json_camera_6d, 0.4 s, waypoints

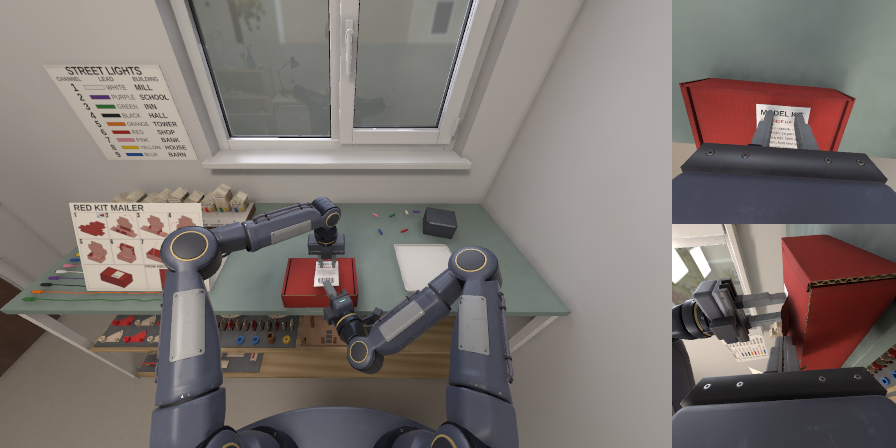R -26 188 681, -42 -50 76, 4 82 57, 0. L -29 133 754, 0 74 67, 100 -1 0, 30. Base. Head 0 40. Camera 1413, 0 -76 -65
{"right": {"position": [-0.026, 0.188, 0.681], "rotation": [0.907, -0.266, 0.326, 0.038, 0.823, 0.566], "gripper": 0.000}, "left": {"position": [-0.029, 0.133, 0.754], "rotation": [-0.009, -0.674, 0.739, 1.000, -0.009, 0.004], "gripper": 0.030}, "base": [0.000, 0.000, 0.000], "head": [-0.001, 0.700]}

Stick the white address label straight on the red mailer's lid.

{"right": {"position": [-0.026, 0.189, 0.680], "rotation": [0.909, -0.268, 0.319, 0.044, 0.823, 0.567], "gripper": 0.008}, "left": {"position": [-0.029, 0.136, 0.756], "rotation": [-0.001, -0.668, 0.744, 1.000, -0.008, -0.006], "gripper": 0.030}, "base": [0.000, 0.000, 0.000], "head": [-0.001, 0.700]}
